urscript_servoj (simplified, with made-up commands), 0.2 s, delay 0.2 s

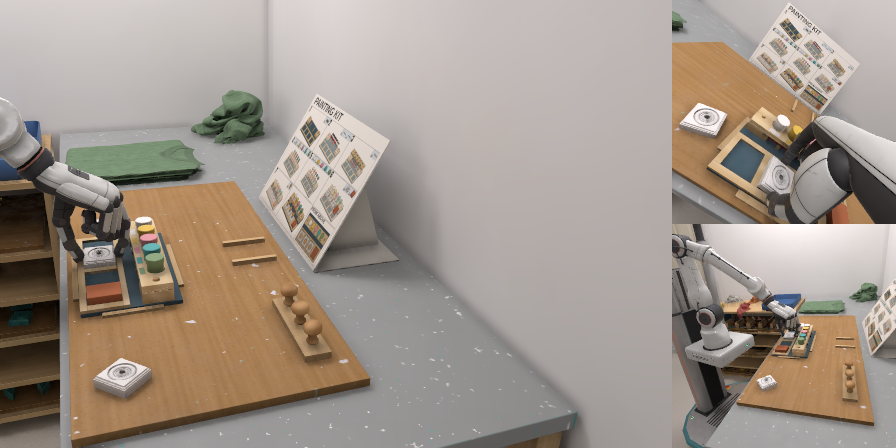R joints -21 -16 144 -24 18 21, 457 155 851, 1 0 -100, 98 22 1, 31, tips 22 33 176, 22 106 178, 9 64 89, -14 61 80, -31 60 72. Torso joints 391. Base. Camera 733 -1030 1416, 14 91 -40, 99 -14 4
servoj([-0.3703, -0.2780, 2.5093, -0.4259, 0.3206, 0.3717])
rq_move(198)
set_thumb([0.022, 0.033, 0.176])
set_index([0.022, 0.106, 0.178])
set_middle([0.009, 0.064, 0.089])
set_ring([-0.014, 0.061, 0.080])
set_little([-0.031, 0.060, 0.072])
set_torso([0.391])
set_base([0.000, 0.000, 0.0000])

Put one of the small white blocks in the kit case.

servoj([-0.3702, -0.2836, 2.5060, -0.4114, 0.3297, 0.3488])
rq_move(226)
set_thumb([0.023, 0.043, 0.175])
set_index([0.023, 0.096, 0.177])
set_ring([-0.015, 0.061, 0.080])
set_little([-0.030, 0.059, 0.073])
